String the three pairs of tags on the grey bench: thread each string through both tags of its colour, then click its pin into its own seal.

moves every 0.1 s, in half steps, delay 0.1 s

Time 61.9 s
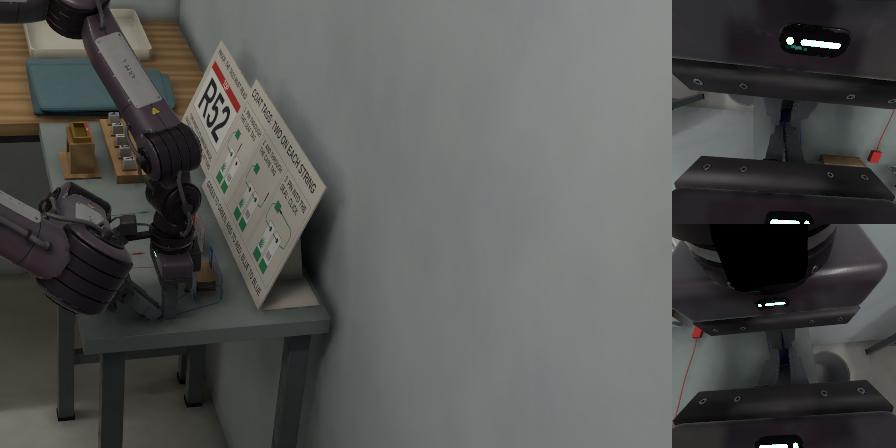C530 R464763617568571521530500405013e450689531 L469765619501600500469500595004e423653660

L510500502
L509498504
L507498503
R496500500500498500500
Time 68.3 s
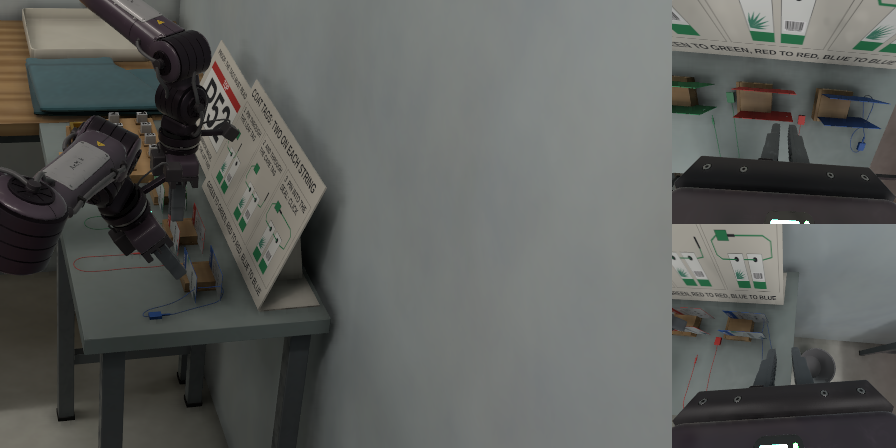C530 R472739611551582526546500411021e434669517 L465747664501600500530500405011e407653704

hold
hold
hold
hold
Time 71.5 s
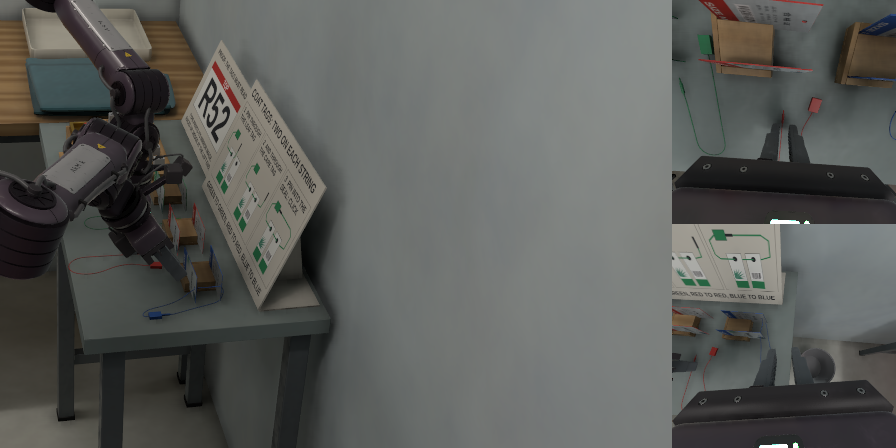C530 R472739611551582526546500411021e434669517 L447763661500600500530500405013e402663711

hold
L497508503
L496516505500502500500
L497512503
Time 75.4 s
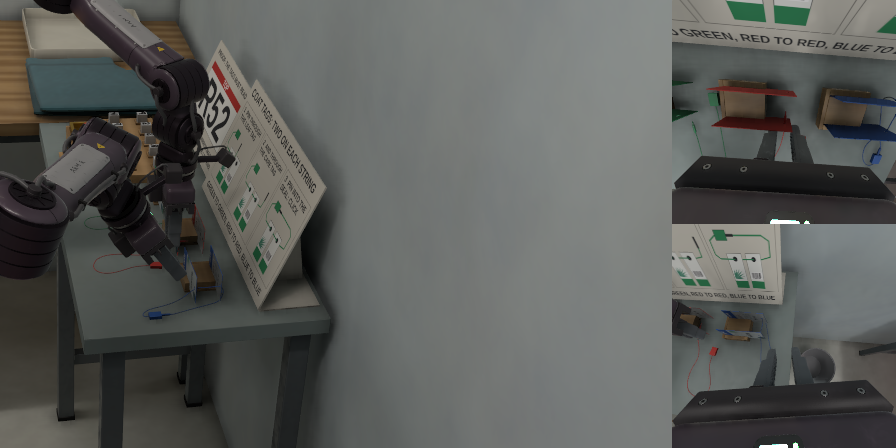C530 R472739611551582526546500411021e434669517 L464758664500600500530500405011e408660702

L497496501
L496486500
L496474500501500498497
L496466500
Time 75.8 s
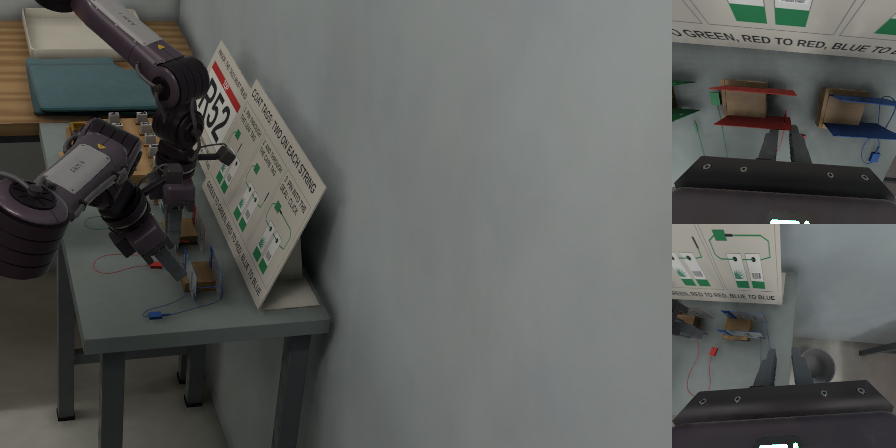C530 R472739611551582526546500411021e434669517 L464756664500600500530500405015e407658703

L497462501
L506468502500500500497
L513478505
L520488508
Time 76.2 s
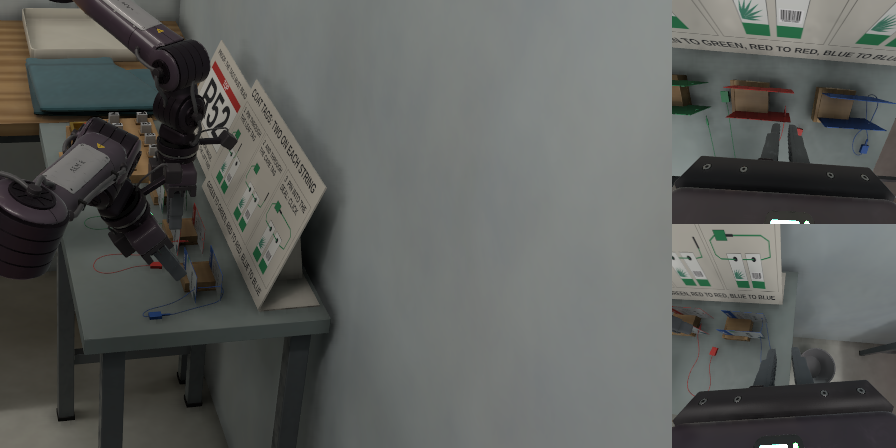C530 R472739611551582526546500411021e434669517 L466749664500600500530500405012e408655703

L527500509
L523518507
L511532504
L501542503
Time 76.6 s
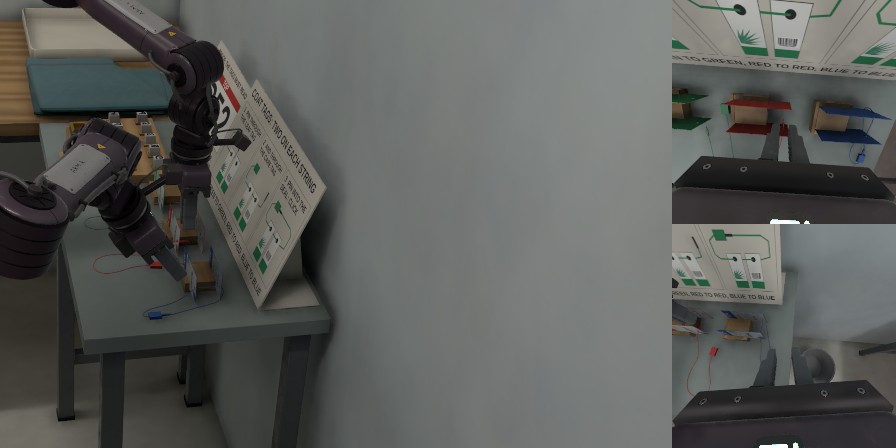C530 R472739611551582526546500411021e434669517 L471753666500600500530500405012e410657699

L495542502
L492526499
L490508498
hold
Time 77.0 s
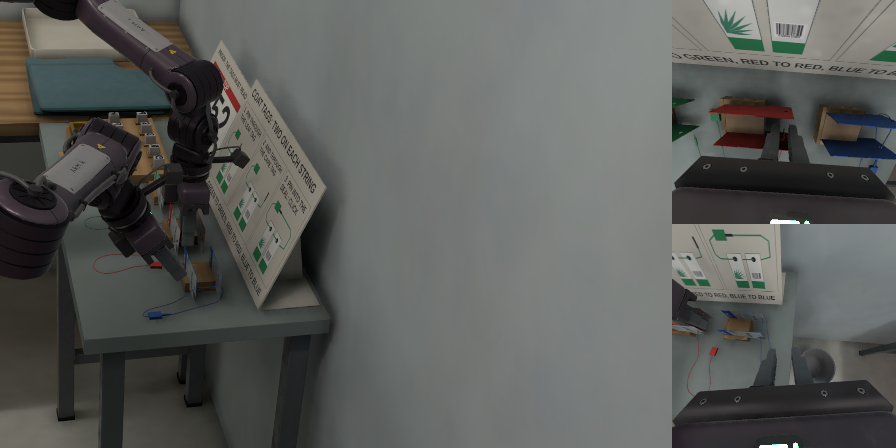C530 R472739611551582526546500411021e434669517 L470759666500600500530500405012e410661698

hold
hold
L497500501500500500497
hold
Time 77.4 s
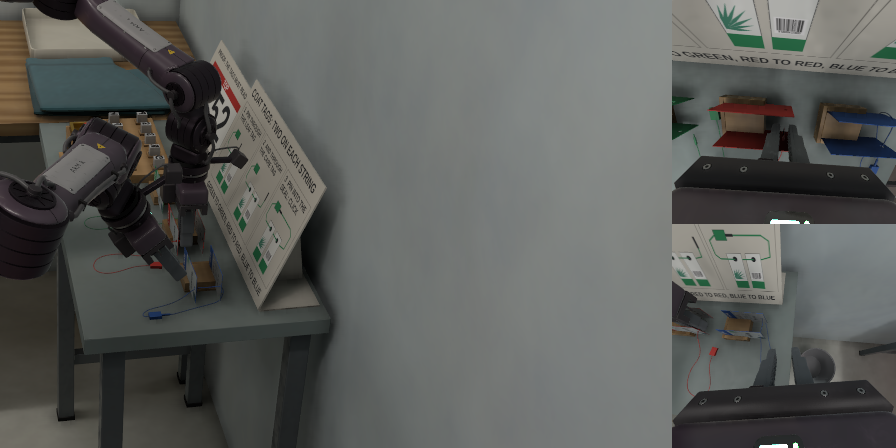C530 R472739611551582526546500411021e434669517 L470759666500600500530500405012e409661698

hold
hold
hold
L497498501500500500497
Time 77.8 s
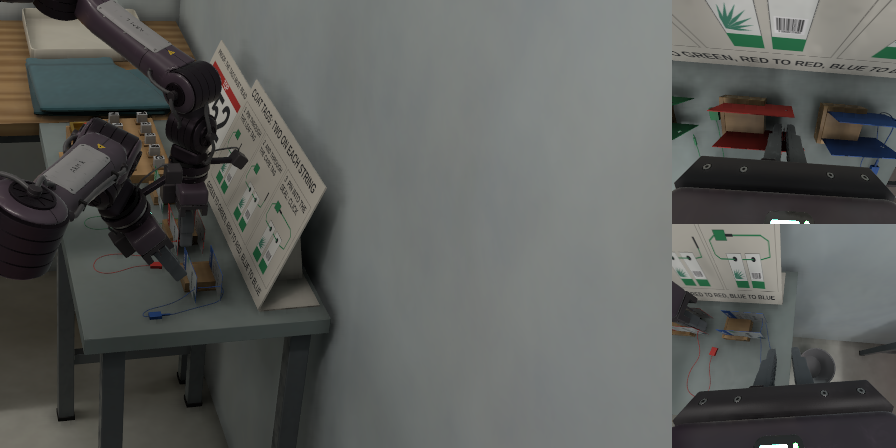C530 R472739611551582526546500411021e434669517 L470759666500600500530500405007e409661698

hold
hold
hold
hold
L496498500500500500507
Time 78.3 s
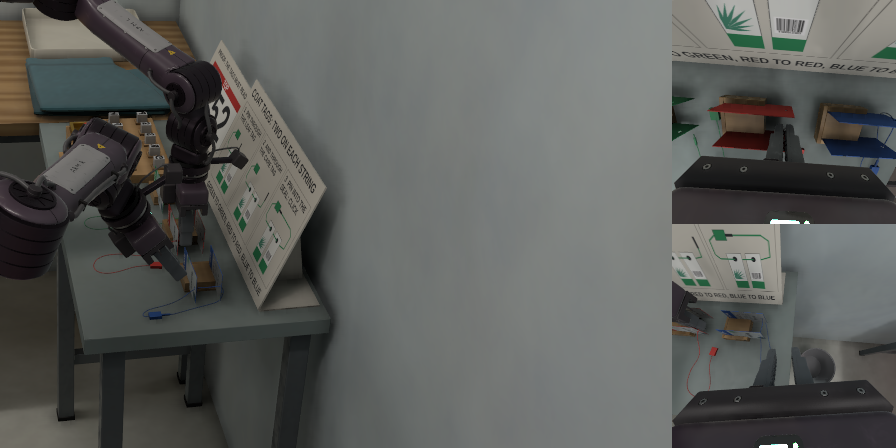C530 R472739611551582526546500411021e434669517 L470759666500600500530500405003e410661698

R493500506 L499498502
R487506516501500496500 L509496504
R481512527502502494500 L514496508e507496481
R475516529502502494500 L513496516e506494485
R475516531503500493500 L506494528
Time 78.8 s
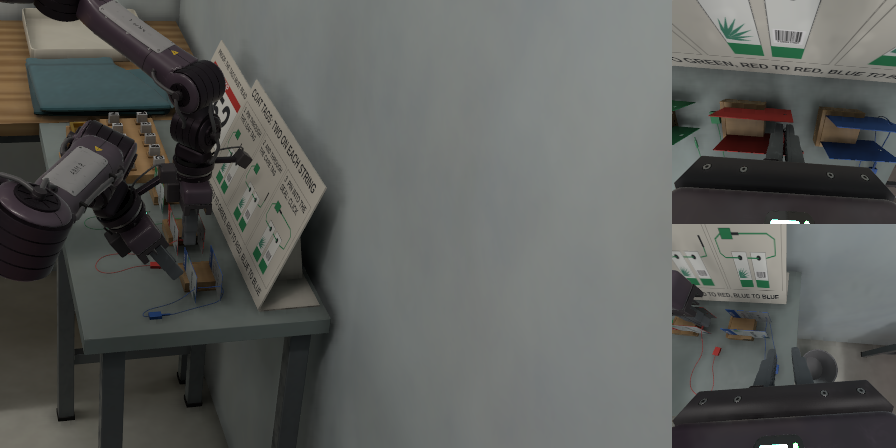C530 R469741615553580527545500411021e435672521 L472759667500600500530500405003e411660696

R474514533503500493500 L493494538
R471516534503502493500 L484496550
R476516533503502493500 L480496556
R476516533502502494500 L479496558
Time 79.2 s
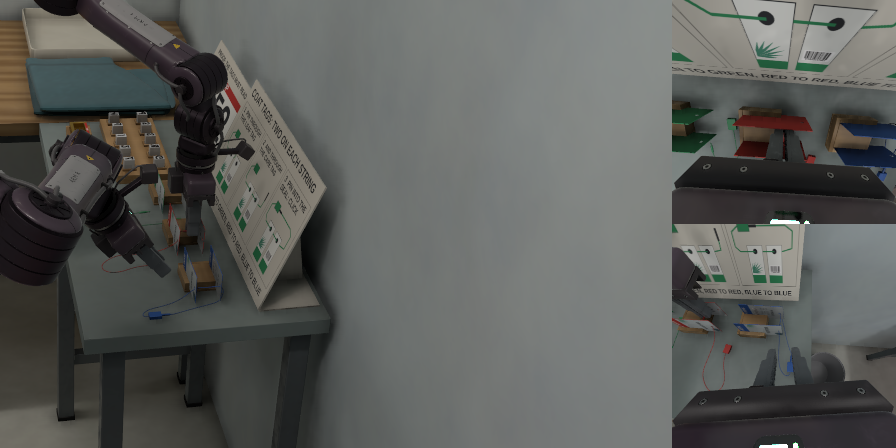C530 R465744621557577528545500410021e436675525 L472758674500600500530500405003e408659701

R476514533505502493500 L482496551
R475516531505500493500 L486498535
R475516529503500493500e514504534 L491498518
R476514527502502494500e517504539 L498498499
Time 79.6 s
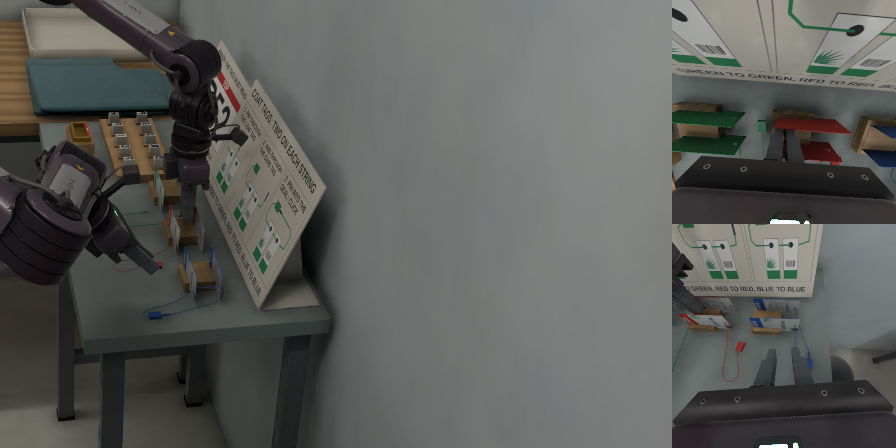C530 R459749629562573529543500410021e439679533 L468758686500600500530500405003e404659709

R481510525504502495500e513502533 L504498480
R487506516e507500520 L509498461e520500467
R491502505 L513498447e526500457
R496500499 L516498439
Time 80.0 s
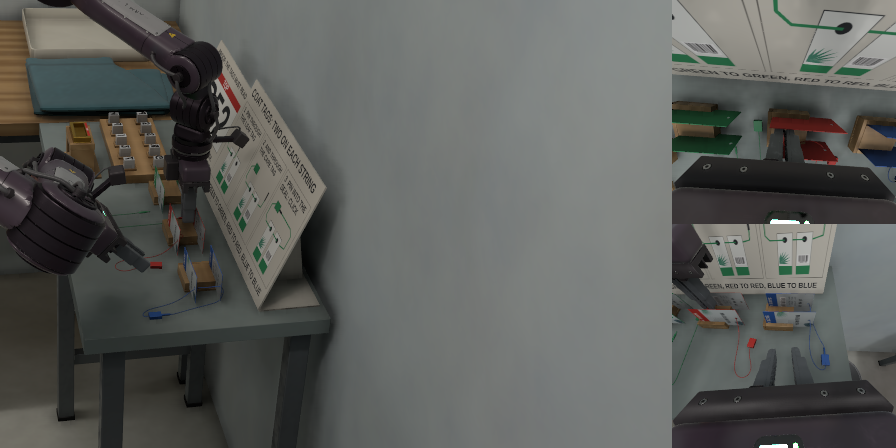C530 R456751634564571530543500409021e440680537 L470758680500600500530500405003e407658704

L516500438
L516502439
L514502443
L517502453
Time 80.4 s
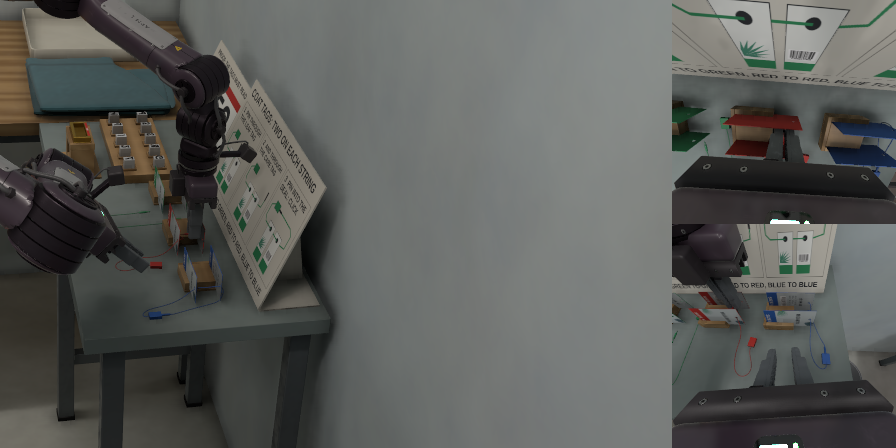C530 R456751634564571530543500410021e440679537 L474758667500600500530500405003e412660693

L520504467
L522508483
L525512497
L527514507
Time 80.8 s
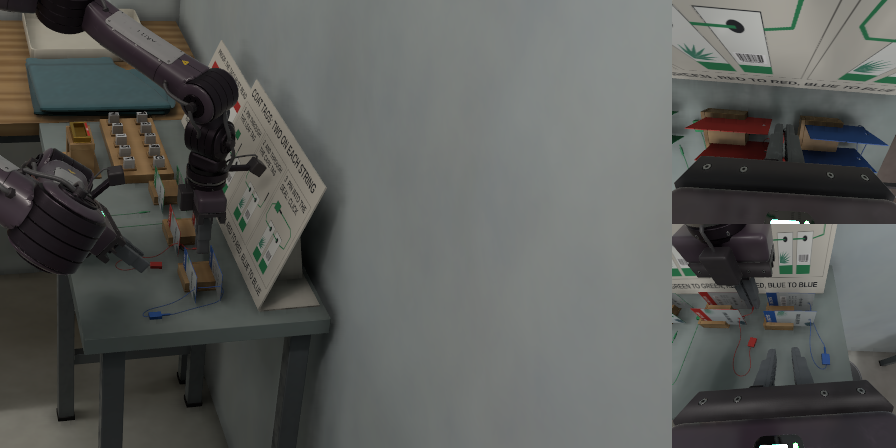C530 R456751634564571530543500410021e440679537 L479760660500600500530500405003e414663682

L524514510
L516514509
L505510504
L496508500
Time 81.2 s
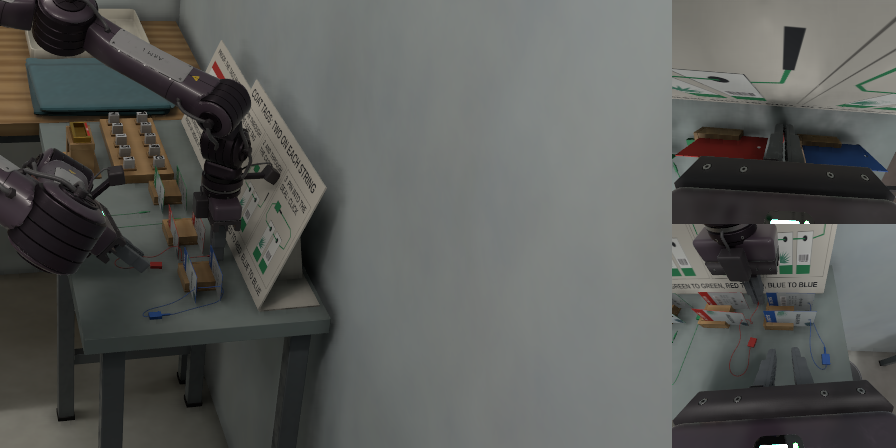C530 R456751634564571530543500410021e440679537 L484763662500600500530500405003e415667672

L493506501
L493504501500500500514
L493500501500500500507e499500497
Le499496508
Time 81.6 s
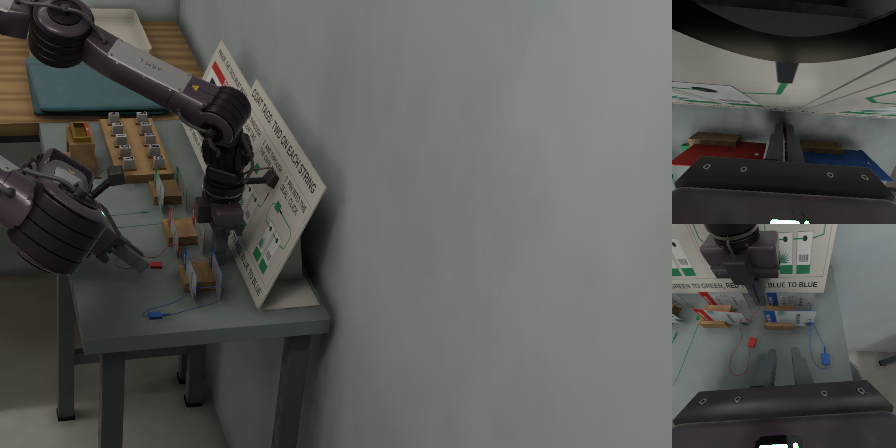C530 R456751634564571530543500410021e440680537 L485765662500600500530500405003e415669668

hold
hold
L491498501500500500497
hold
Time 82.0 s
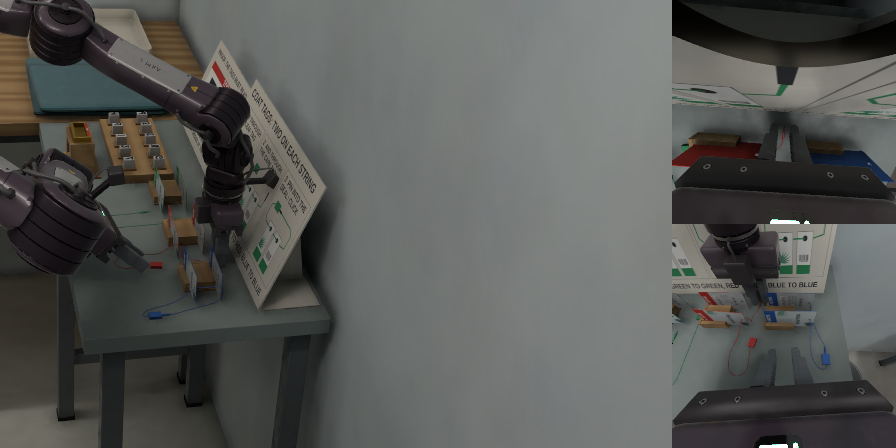C530 R456751634564571530543500410021e440680537 L485765662500600500530500405010e415668669

hold
L491496501
L489492500498500499497
L479492498
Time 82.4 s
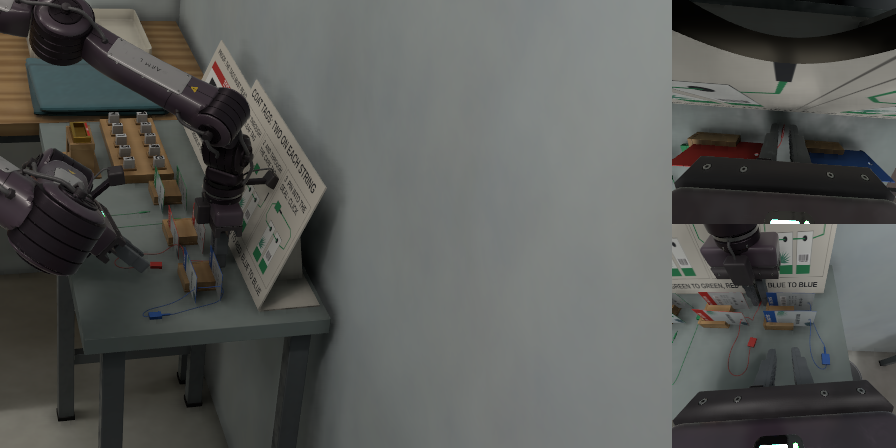C530 R456751634564571530543500410021e440680537 L484765661500600500530500405014e415667671

L466494493500500500500
L465496490
L479498494
L492498499
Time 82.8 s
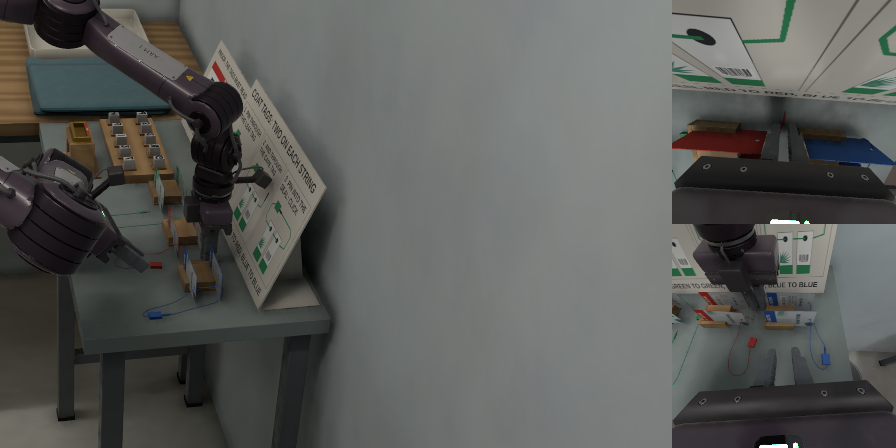C530 R456751634564571530543500410021e440680537 L479764660500600500530500405011e414665681

hold
hold
L496498500500500500503
hold
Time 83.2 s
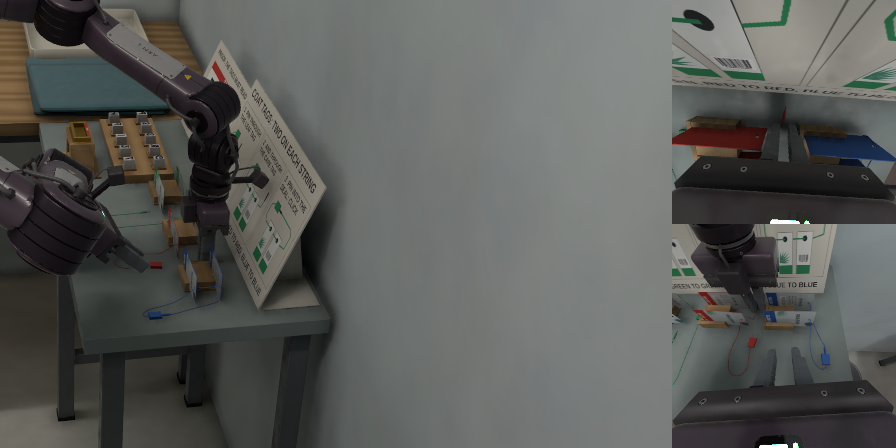C530 R456751634564571530543500410021e440680537 L479764660500600500530500405011e414665681

hold
hold
L497498501501500498497
hold
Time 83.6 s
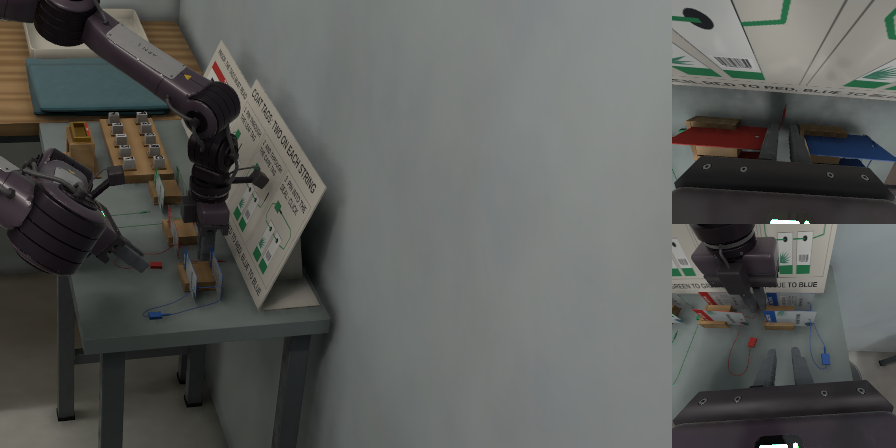C530 R456751634564571530543500410021e440680537 L479764660500600500530500405014e414665682

hold
hold
hold
L496498500
